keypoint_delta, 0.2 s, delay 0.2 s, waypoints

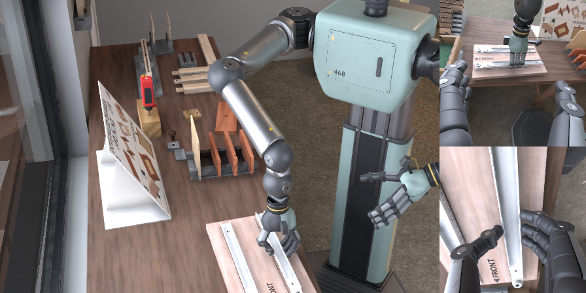R 142 1152 1240, 5 100 2, 97 -5 24, 24, tips 0 -23 144, 23 19 146, 0 19 146, -23 19 146. L 370 954 1209, -88 48 6, 0 -12 99, 126, tips 0 76 145, 23 -74 147, 0 -74 147, -23 -74 147. Base. Camera 1204, -1 55 84, 100 2 0

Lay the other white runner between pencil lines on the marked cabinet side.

R501513500514499503486501496t500506498i500497499m500497499r500497499 L500500500499500500499500500 B499500500
